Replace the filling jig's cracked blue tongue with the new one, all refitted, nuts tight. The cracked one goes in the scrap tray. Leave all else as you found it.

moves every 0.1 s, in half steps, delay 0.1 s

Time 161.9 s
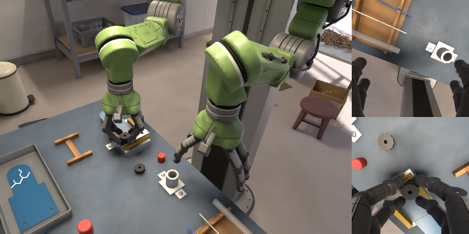C539 R472621385500600500401500485015t518484647i518515647m482515647r482484647e496564458 L525607347500600500412500548126t518574647i518426647m482426647r482574647e575565403

R502500501
hold
Rt500503500i500497500m500497500r500503500
Rt500505500i500494500m500495500r500505500
R500498503498502499500t500505500m500495500r500505500
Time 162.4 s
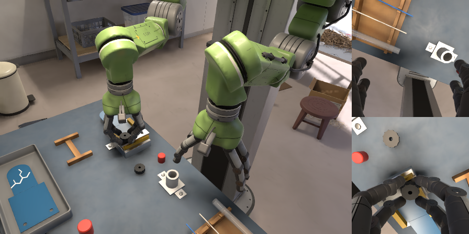C539 R472621385500600500402500480012t518486647i518514647m482514647r482485647e496564458 L525607347500600500412500548126t518574647i518426647m482426647r482574647e575565403

Rt500505500i500494500m500495500r500505500e500516497
R500498500500504500500t500505500i500494500m500495500r500505500
Rt500501500i500499499m500495500r500505500
R502500501500510500500t500499500m500495500r500506500
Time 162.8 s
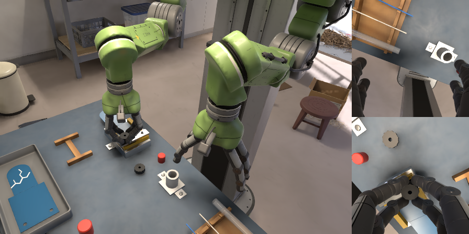C539 R472621385500600500402500482001t518491647i518509648m482509647r482490647e496565458 L525607348500600500412500548126t518574647i518426647m482426647r482574647e575565403

R500500503500550500500t500506497i500491496m500492496r500508496
R499500502500594500500t500511495i500483493m500486493r500514493
R500500500500616500500t500511495m500486492r500512493
R502498501500622500500t500511495i500485493m500486492r500514493
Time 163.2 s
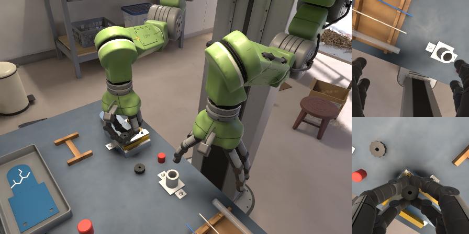C539 R472621385500600500404500527000t519493646i518505646m482506646r482494646e496567457 L525607347500600500412500548126t518574647i518426647m482426647r482574647e575565403

R502498501500622500500t500512495i500484492m500484492r500515492
R500498500500622500500t500513494i500482491m500482491r500517491
R500498500500622500500
R500498500500622500500r500517491
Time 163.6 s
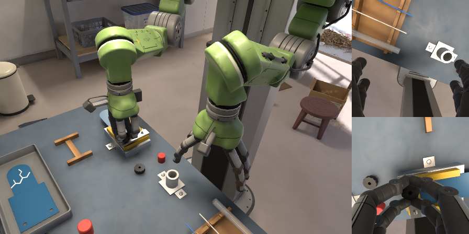C539 R472621385500600500461500592000t519493646i518504646m482506646r482495646e496572457 L525607348500600500412500548126t518574647i518426647m482426647r482574647e575565403

R500498500500622500500m500482490
R500498500500622500500i500482490
R500498500500622500500
R499498502500622500500
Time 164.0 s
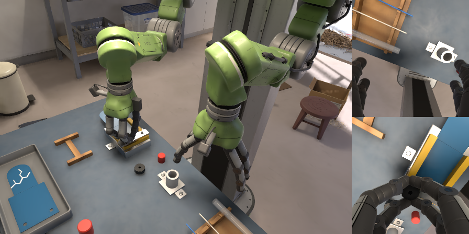C539 R472621385500600500546500589000t519493646i518504646m482506646r482495645e495577456 L525607348500600500412500548126t518574647i518426647m482426647r482574647e575565403

R499498502500620500500
R500498500500620500500
R499498502500622500500e498504496
R499498502500622500500e500498500
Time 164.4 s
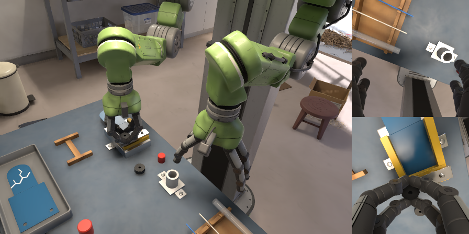C539 R472621385500600500598500520000t519493646i518504646m482506646r482495645e495581455 L525607347500600500412500548126t518574647i518426647m482426647r482574647e575565403

R499498502500622500500e500500500
R499498502498622499500e500500500
R499498502498622499500e500500500
R499498502500622500500e500496500
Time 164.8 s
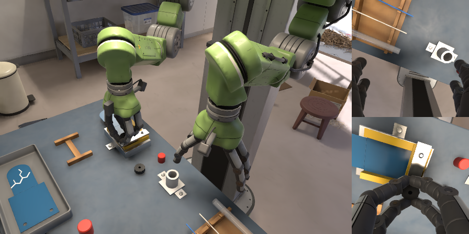C539 R472621385500600500578499437000t519493646i518504646m482506646r482495645e495581455 L525607347500600500412500548126t518574647i518426647m482426647r482574647e575565403

R500498503500622500500
R500498503500622500500
R499498502500622500500
R500498503500622500500
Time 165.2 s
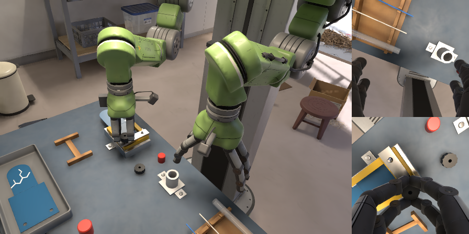C539 R472621385500600500500500400000t519493646i518504646m482506646r482495645e495583454 L525607347500600500412500548126t518574647i518426647m482426647r482574647e575565403

R500498503500622500500
R500498503500622500500
R500498503500622500500
R500498503500614500500
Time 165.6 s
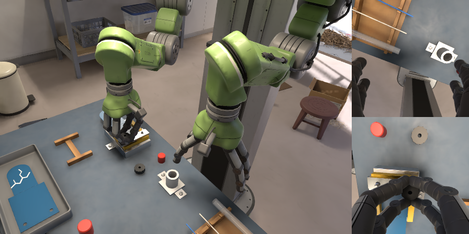C539 R472621385500600500422500437000t519493646i518504646m482506646r482495645e494587453 L525607347500600500412500548126t518574647i518426647m482426647r482574647e575565403

R502498501500572500500
R502498501500528500500
Rt499511495i500485492m500485492r500514493
Rt499512494i500484491m500484491r500515492
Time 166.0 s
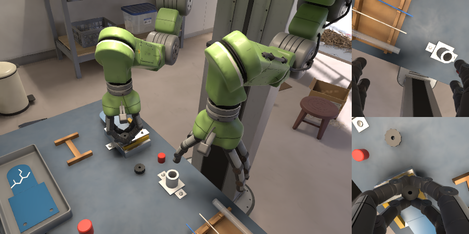C539 R472621385500600500403500476000t519493646i518504646m482506646r482495645e494587453 L525607348500600500412500548126t518574647i518426647m482426647r482574647e575565403

Rt500509496i500488494m500487494r500511495
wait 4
R502496501t499504498i500495498m500494497r500505498
R502496501499490502500t500499500i500502500m500501500r500499500
R502498501499450502500t500494500i500508500m500506500r500493500
R502498501500406500500t500492500i500510500m500509500r500490500
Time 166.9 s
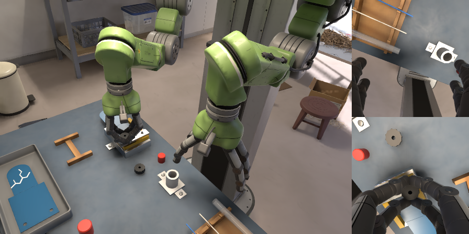C539 R472621385500600500404500473000t519492646i518506646m482507646r482494646e494587453 L525607347500600500412500548126t518574647i518426647m482426647r482574647e575565403

R502498501500382500500i500510500m500510500r500490500
R500498503500378500500i500505501m500508501r500494501
R499500502500378500500m500502500r500499500
R500500500500378500500m500499500r500501500
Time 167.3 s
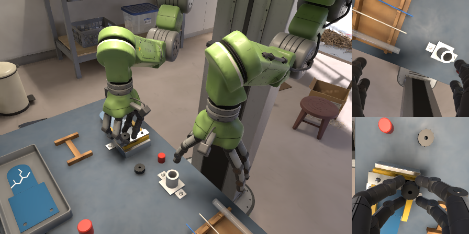C539 R472621385500600500450500413015t519485646i518516646m482517646r482484646e495584454 L525607347500600500412500548126t518574647i518426647m482426647r482574647e575565403

R502500501500380500500r500501500
R500498503500380500500
R500498503499378502500
R502498501499378502500
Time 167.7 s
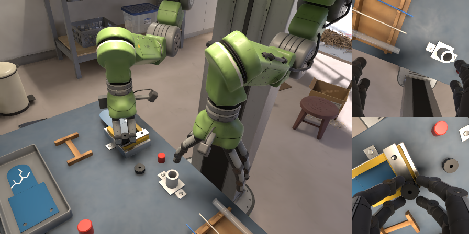C539 R472621385500600500535500406016t519485646i518516647m482516646r482484646e495580455 L525607347500600500412500548126t518574647i518426647m482426647r482574647e575565403

R502500501500378500500
R502500501500378500500
R500500503500378500500
R502498501500378500500
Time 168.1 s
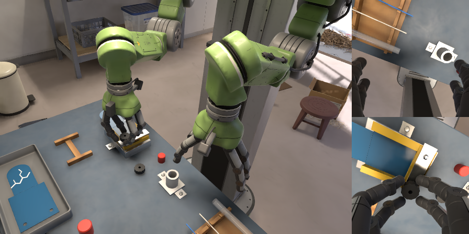C539 R472621385500600500595500468016t519485646i518516647m482516646r482484646e495576456 L525607347500600500412500548126t518574647i518426647m482426647r482574647e575565403

R502498501500378500500
R500498503499378502500
R500498503499378502500
R500498503500378500500e500496500
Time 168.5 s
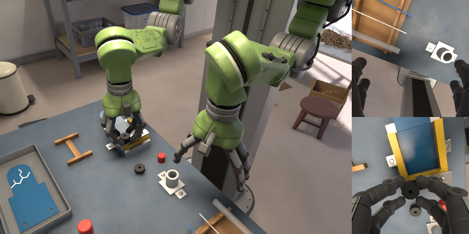C539 R472621385500600500584500554016t519485646i518516647m482516646r482484646e496572457 L525607347500600500412500548126t518574647i518426647m482426647r482574647e575565403

R502498501500378500500
R502500501500378500500
R502500501500378500500
R499500502500378500500
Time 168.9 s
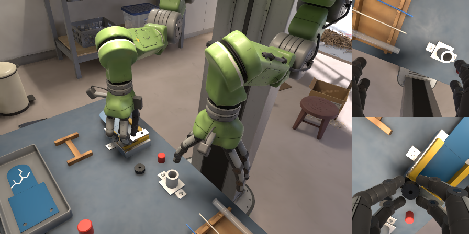C539 R472621385500600500511500599016t519485646i518516647m482516646r482484646e496570457 L525607347500600500412500548126t518574647i518426647m482426647r482574647e575565403

R500498503500378500500
R502498501500378500500
R502498501498378499500
R499500502497378500500
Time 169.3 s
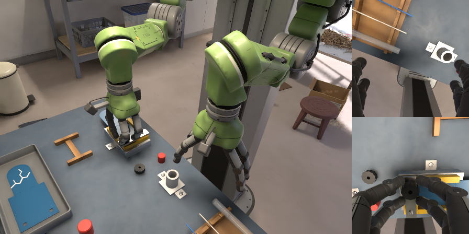C539 R472621385500600501430500571016t519485646i518516647m482516646r482484646e496565457 L525607348500600500412500548126t518574647i518426647m482426647r482574647e575565403

R500500503499378502500
R502500501500386500500
R502498501500426500500
hold
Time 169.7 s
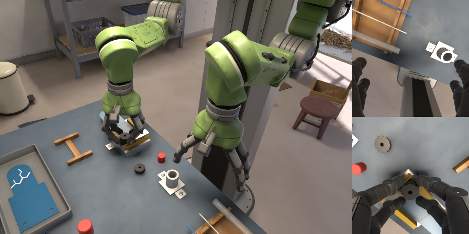C539 R472621385500600500400500492016t519485646i518516647m482516646r482484646e496564458 L525607348500600500412500548126t518574647i518426647m482426647r482574647e575565403

R500500503500496500500
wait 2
R502498501t500502500i500497500m500498500r500502500
R502498501500502500500t500504500i500495500m500496500r500504500
Rt500504500i500494500m500496500r500504500
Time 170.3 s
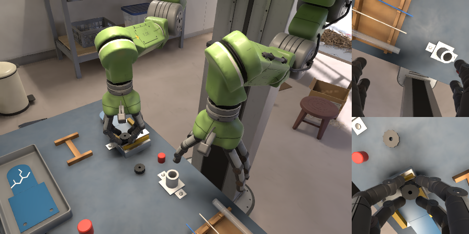C539 R472621385500600500402500480013t519486646i518515647m482515646r482485646e496564458 L525607348500600500412500548126t518574647i518426647m482426647r482574647e575565403

R500498500500502500500t500504500i500494500m500496500r500505500
R500500500500504500500t500504500i500494500m500495500r500505500
R500500503500512500500t500504500i500494500r500500501
R500500503500550500500t500504500m500495500r500499499
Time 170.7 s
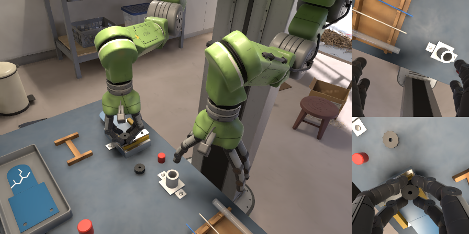C539 R472621385500600500402500482002t519490646i518509647m482511646r482489647e496564458 L525607348500600500412500548126t518574647i518426647m482426647r482574647e575565403

R502500501500594500500t500501500i500498499m500499500r500502499
R502500501500616500500t500505497i500491495m500492496r500510496
R502500501500622500500t500510495i500484491m500485492r500517493
R502500501500622500500t500513493i500480489m500480489r500520490
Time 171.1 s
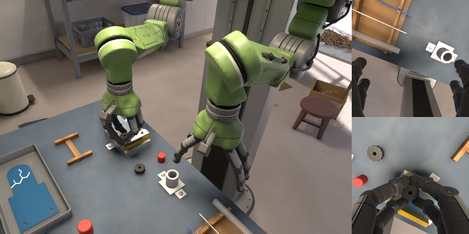C539 R472621385500600500407500537000t519492646i518506647m482509647r482490646e496567457 L525607347500600500412500548126t518574647i518426647m482426647r482574647e575565403

R502498501500622500500m500482491
R502496501500622500500r500516492
R502496501500622500500
R502498501500622500500
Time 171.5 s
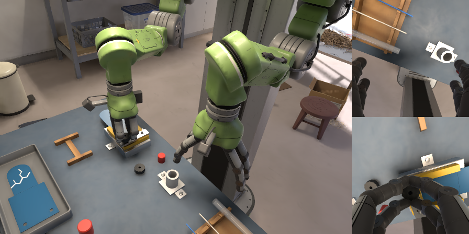C539 R472621385500600500471500596000t519494645i518504646m482506645r482494645e496572457 L525607347500600500412500548126t518574647i518426647m482426647r482574647e575565403

R502498501500622500500
R502498501500622500500
R502498501500622500500
R502498501500622500500
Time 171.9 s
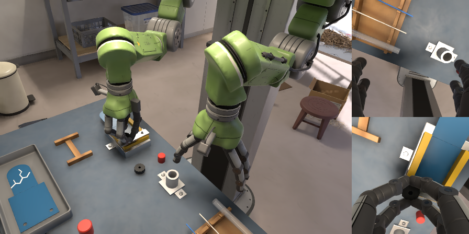C539 R472622385500600500556500583000t519494645i518504646m482506645r482495645e495577456 L525607348500600500412500548126t518574647i518426647m482426647r482574647e575565403

R500498500500622500500
R500498500500622500500e497510493
R500498500500622500500
R502498501500622500500e500500497
